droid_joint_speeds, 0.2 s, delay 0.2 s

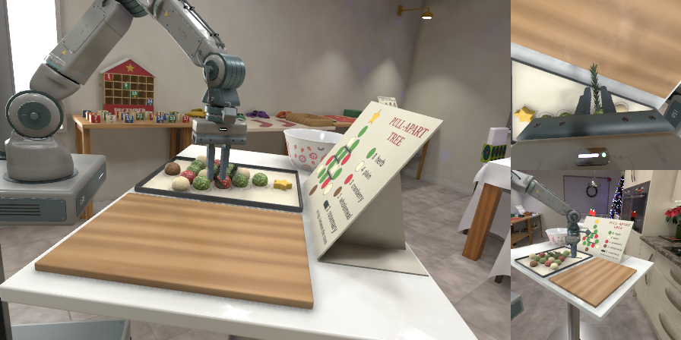R joints -15 32 -52 107 30 56 30, 491 -200 78, 0 -1 -100, -99 -17 0, 18. Torso joints 508. Base. Camera 412 -912 303, 22 93 -28, 97 -20 10

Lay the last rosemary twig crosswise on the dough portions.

[-0.79, -0.15, -0.29, 0.34, -0.01, -0.12, 1.09, 0.84, 0.001, 0.000, 0.000, 0.00]
